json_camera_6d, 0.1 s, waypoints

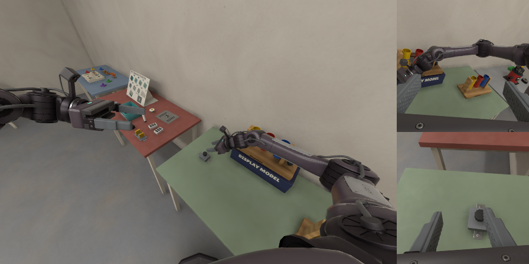R 77 88 799, -63 22 74, 53 -57 62, 54. L -174 -40 366, 98 11 16, 10 42 -90, 110. Base. Camera 798, 0 -74 -68
{"right": {"position": [0.077, 0.088, 0.799], "rotation": [-0.562, -0.790, -0.246, 0.531, -0.573, 0.624], "gripper": 0.054}, "left": {"position": [-0.174, -0.040, 0.366], "rotation": [0.164, -0.902, -0.400, 0.104, 0.419, -0.902], "gripper": 0.110}, "base": [0.000, 0.000, 0.000]}

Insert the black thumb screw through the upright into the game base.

{"right": {"position": [0.070, 0.099, 0.825], "rotation": [-0.528, -0.848, -0.049, 0.712, -0.474, 0.518], "gripper": 0.054}, "left": {"position": [-0.175, -0.040, 0.367], "rotation": [0.163, -0.901, -0.401, 0.104, 0.420, -0.902], "gripper": 0.110}, "base": [0.000, 0.000, 0.001]}
